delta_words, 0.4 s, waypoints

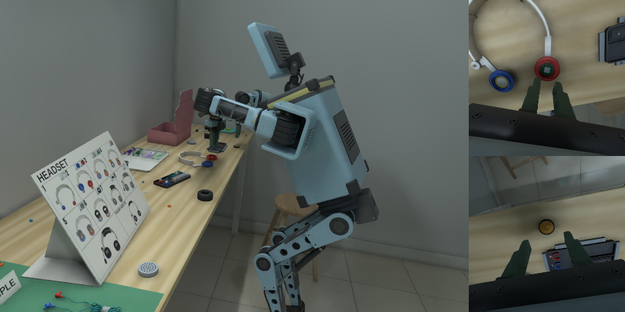R 72 509 2022, -1 100 0, -12 -1 -99, 56. L -52 498 1754, 0 100 0, 60 0 80, 22. Base. Camera 586, 3 30 95, 99 -10 0

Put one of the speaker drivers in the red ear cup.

R right 1 down 64 L right 0 B500500500
